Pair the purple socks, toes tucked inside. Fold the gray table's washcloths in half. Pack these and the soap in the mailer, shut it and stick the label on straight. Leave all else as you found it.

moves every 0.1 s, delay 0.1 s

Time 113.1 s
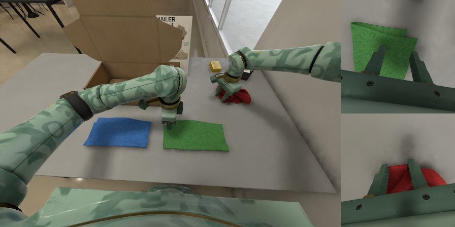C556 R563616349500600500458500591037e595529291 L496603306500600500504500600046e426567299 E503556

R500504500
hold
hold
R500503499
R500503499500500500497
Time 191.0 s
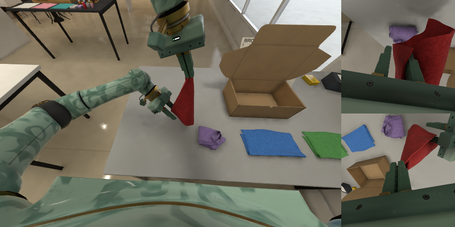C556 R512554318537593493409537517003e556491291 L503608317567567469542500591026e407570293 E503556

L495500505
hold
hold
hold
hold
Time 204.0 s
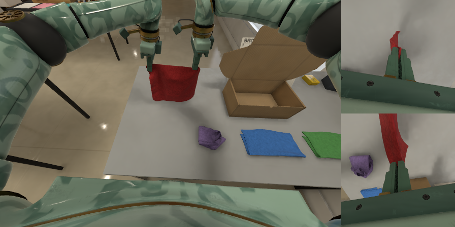C556 R523575357500600500496500600003e569516301 L472578359486599501505500600002e428525308 E503556

R500514494 L500514493
R500514492 L499515492
R500514490 L499515490
R499515489 L499515488
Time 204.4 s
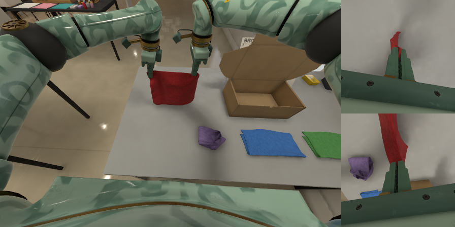C556 R523582354500600500496500600003e572519301 L472585357486599501505500600002e425529308 E503556

R499514486 L499514486
R499513484 L499514484
R499514482 L499514482
R499514481 L498514481499499499500
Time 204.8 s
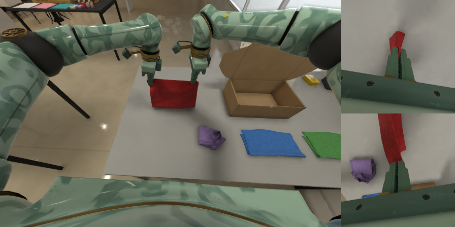C556 R523588348500600501496499600003e576522300 L472592351486599501505499600002e421532307 E503556

R499514481 L498514480
R499514481 L498514481
R500515481 L499515482
R499515482 L499515482500500499500
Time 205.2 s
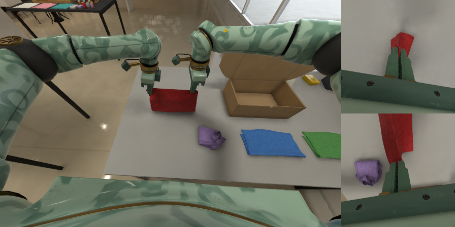C556 R522595340500600500496500600003e581525299 L471598342487599501505500600002e416535306 E503556

R499515483e506512499 L499514482
R499514484 L499514483499500498500
R499513484 L499514484
R499514484 L499513485500499499500
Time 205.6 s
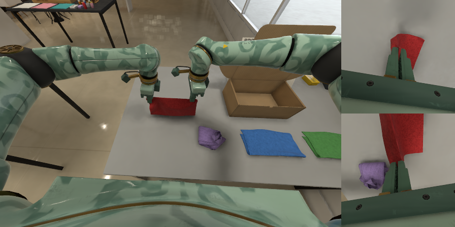C556 R522602333500600500496500600003e584529299 L471605335488599500505500600002e412539305 E503556

R500513485 L499512485500499499500
R500512486 L499511486500500499500
R499511488 L499511487500500499500
R499510489 L499510488
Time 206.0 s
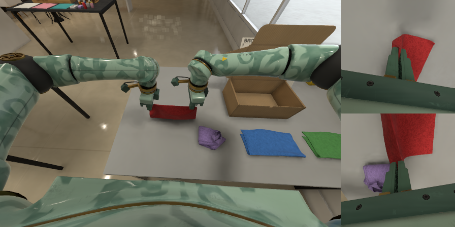C556 R521608326500600500496500600003e586533298 L470611328490599500505500600002e409542304 E503556

R500509489 L499508490500500499500
R500507491 L499507491500500499500
R500504494 L499504494
hold
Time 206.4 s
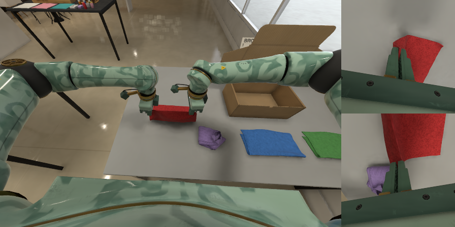C556 R521612322500600500496500600003e586535298 L470615324491600500505500600002e407545303 E503556

R500499500
hold
hold
hold
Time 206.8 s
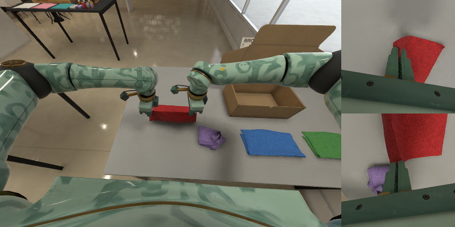C556 R521612321500600500496500600003e587535298 L470615324491600500505500600002e407545302 E503556

hold
Re500501501 L500499500e500498502
Re501503502 Le499499503
R500498499e502504502 L500499499e498503503
Re503505503 Le498504504
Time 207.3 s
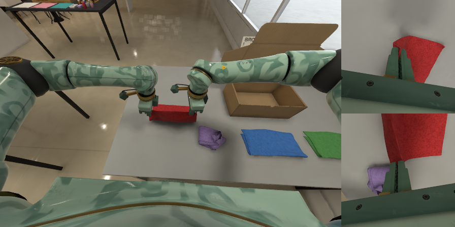C556 R521610320500600500496500600003e587533297 L470613323491600500505500600002e407543302 E503556

Re503506503 L500498499e498505505
Re503508504 Le497506505
Re503508504 Le498506506
Re503509504 Le498507506
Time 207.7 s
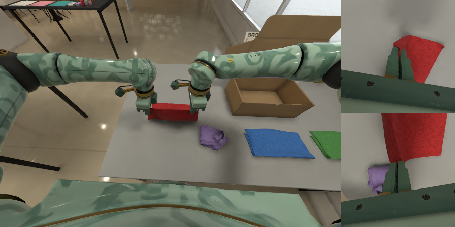C556 R521602318500600500496500600003e588529296 L470605320492600501505500600002e406538301 E503556

Re503509504 Le498506506
Re503509504 Le498506506
Re502508504 L499500500e498506505
R500500499e502508504 Le499505505
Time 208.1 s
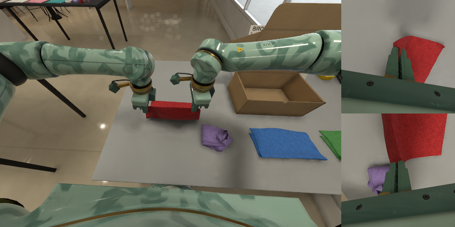C556 R521593314500600500496500600003e589524294 L469596316492600501505500600002e404532300 E503556

Re501507504 L500500499e499505504
R500501500e501506503 Le500505504
Re501504502
L500501500
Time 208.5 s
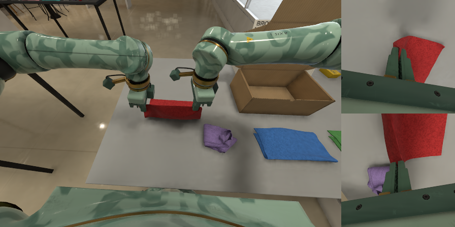C556 R521587311500600500496500600003e590521293 L469590313492600500505500600002e404527299 E503556

hold
L500500499
hold
hold
hold
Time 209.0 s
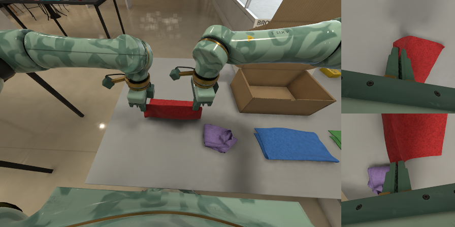C556 R521587311500600500496500600003e590521293 L469590313492600500505500600002e404528299 E503556

R501500503499501500500 L500501503499500499500
R501501508497501500500 L500501508497500499500
R501502511496501500500 L500502511496499498500
R502503512496501500500 L500503512496499497500
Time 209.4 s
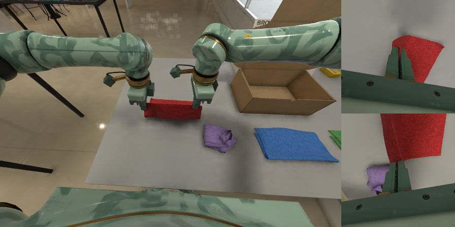C556 R521587313500600497497503600003e590521293 L469590316493600497505503600002e404528299 E503556

R502503512496501500500 L500503512496500497500
R502504513496501500500 L501503513495500498500
R502505514495501500500 L501504514495499498500
R502505515495501500500 L501505514495499497500
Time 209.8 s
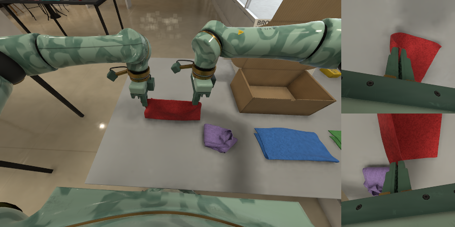C556 R521589319499600490498510599003e587523294 L470592322497599490505510599002e405531300 E503556

R501506515495500500500 L501506513495500498500
R501508515496500500500 L501507513495500499500
R502510515496500500500 L501509514496500500500
R502512515496500500500 L501510514496500500500
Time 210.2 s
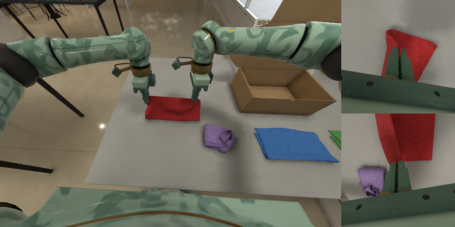C556 R522592326499598483498517598003e583525296 L470595328499598482505518598002e408534301 E503556

R502513514496500500500 L501511513496500500500
R502514514497500500500 L501512512495500501500
R502514513497500500500 L501512511495500501500
R502514511496500500500 L501511511496499500500
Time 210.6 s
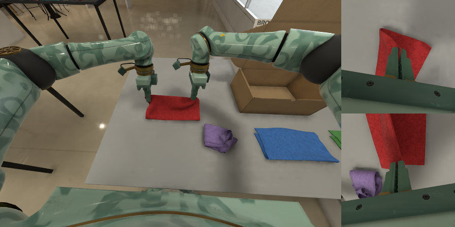C556 R523598333499597477498523597003e577529298 L471600334498597474505526597002e414538303 E503556

R501514510497500500500 L500512510496500500500
R501514510498500500500 L500512509497500500500
R502514509498500499500 L500512507497500501500
R501514507498500499500 L500511507497500501500
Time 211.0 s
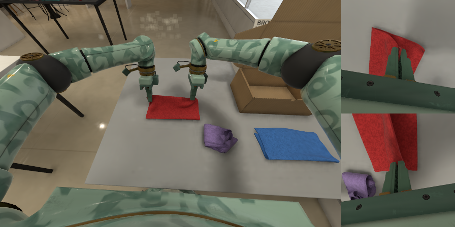C556 R523604338498596472498528596003e571533300 L471606338499595469504531595002e421542305 E503556

R501513506498500500500 L500511506497500500500
R501512506498500500500 L500510505497500500500
R501511504498500500500 L500509504497500500500
R501509503 L500507503
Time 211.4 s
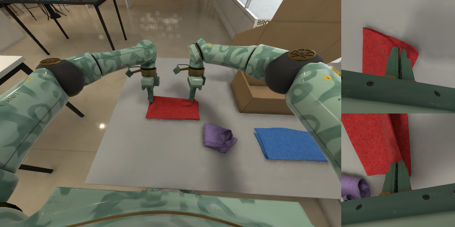C556 R523610341498595468498532595002e565538300 L471611341498593464505536593002e427546305 E503556

R501505501 L500504501
hold
hold
R501501501499500499517 L500500502499500501517
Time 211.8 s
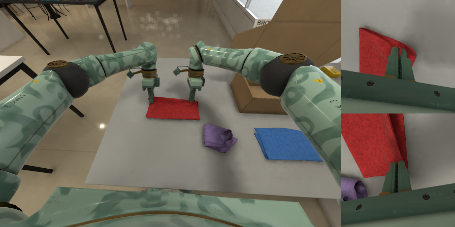C556 R523612341498595468498532595002e562540301 L471613342498593463505537593002e430547305 E503556

R501502503499500499522 L500500505499500501522
R503501505501500500500 L502499509502500500500
R506497507503500500500 L501496512504500499500
R507493507504500500500 L501493512505500499500
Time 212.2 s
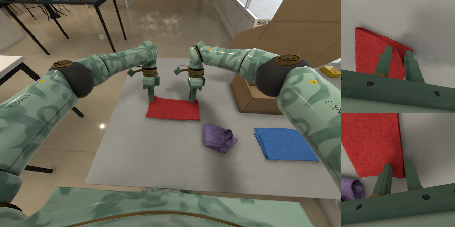C556 R525613343499595469498531595024e561540300 L471612345498593464504536593024e433547305 E503556

R505490506505500499504 L501490510506500500504
R502487503505500499500 L501488506507500500500
R500485500505500500500 L501486501507500499500
R499484498506499500500 L500484498507500500500
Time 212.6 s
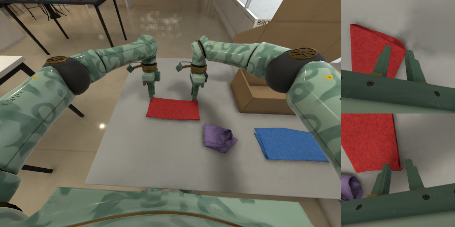C556 R526608346499597475498525597028e564537300 L472608349498596473505527596028e432545306 E503556

R499483497506500500504 L501483497506500500504
R499486496506500500500 L501486496506500499500
R499490495505500500500 L500490495506500499500
R498494494505501499500 L500495493505500500500
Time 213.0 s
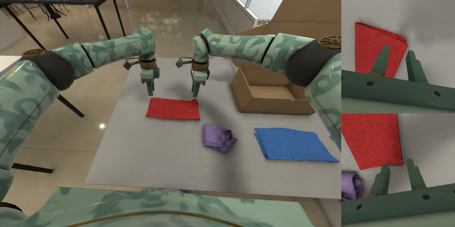C556 R526602345500599485498515599032e572532300 L472602347499599483505517598032e424540305 E503556

R498497493504502499500 L500497492504500500500
R499498491504501500500 L501498491504500500500
R499497490504501500503 L500498490504500500503
R498497488503502500500 L500498487504500499500
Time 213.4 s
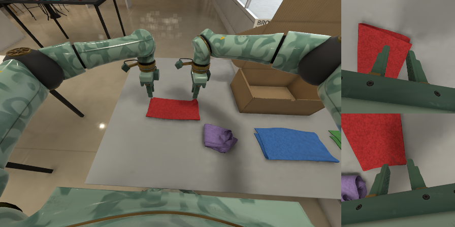C556 R525601341500600491500509600032e577529298 L472601344499599490505510599033e418539304 E503556

R497498486503502500500 L499498486504500499500
R497499485504501500500 L500498485504500500500
R498499485504501500500 L500498485504500500500
R498499485503502500500 L500499484503500500500
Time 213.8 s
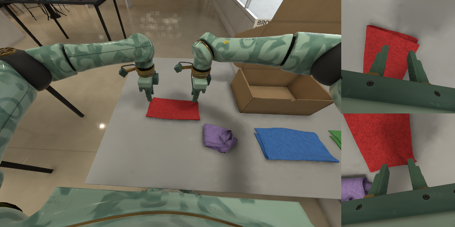C556 R524600335500600497502503600035e582528297 L472600338499600497505503600035e412538303 E503556

R497499484503502500503 L499499484503500500503
R497499484503501500500 L499499484503500500500
R498499485503501499500 L500500484503500500500
R499499490 L499500490
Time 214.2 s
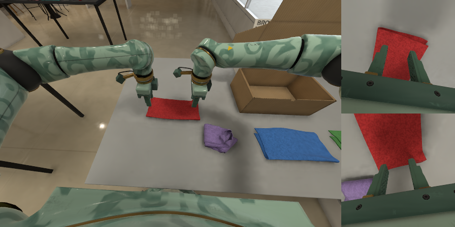C556 R523600329500600502505498600038e586528296 L472600331499600502505498600038e407538301 E503556

R499500496500500500500
R500500500 L500499500
hold
hold
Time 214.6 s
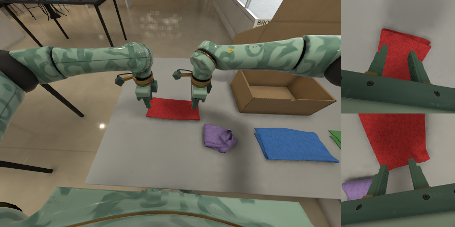C556 R523600327501600503505497600038e586527295 L472600329499600503505497600038e406537300 E503556

hold
R501503491501500500500 L501503492501500499500
R501507481 L502508484502500499500
R502511478502500500500 L502512480502500500500
R502515479502500500500 L502515481502500500500
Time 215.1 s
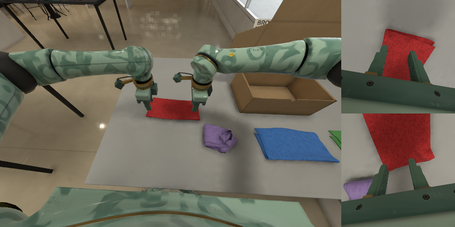C556 R523601323501600504505496600038e588528294 L472602326500600504505496600038e405538300 E503556

R501519485501500500500 L501518487
R501520492501500500500 L501520493501500499500
R500520497 L500520497
R500517499 L500517499
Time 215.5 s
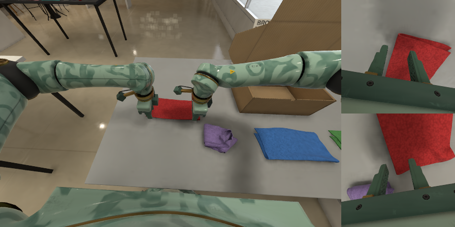C556 R524609317501600506505494600038e590533294 L473610321501600507505493600038e404543299 E503556

R500510499 L500510500
hold
L500499499
hold
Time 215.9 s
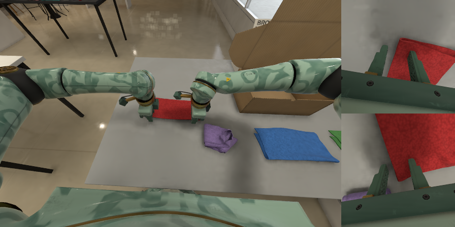C556 R524614316501600506505494600038e590536294 L473615320501600507505493600038e404546298 E503556

R500500500
R500504500 L500503500
R500508500 L500508500
R500507500 L500508500
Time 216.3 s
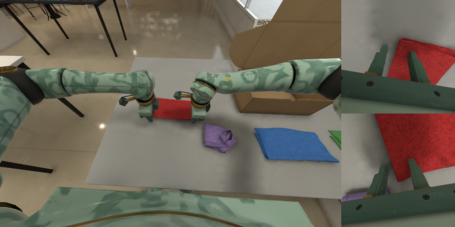C556 R524615317501600507505493600038e589536294 L473615321501600507505493600038e404547298 E503556

R500505500 L500506499
L500505499
L500504499
R500503500
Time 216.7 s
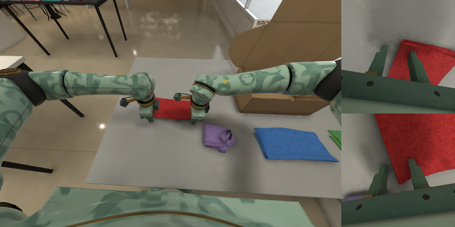C556 R524617317501600507505493600039e589537295 L473616321501600508505492600038e404548299 E503556

R500503500500500500497 L500503499499500500497
L500503500
R501503501499500500497 L500503501499500500497
hold
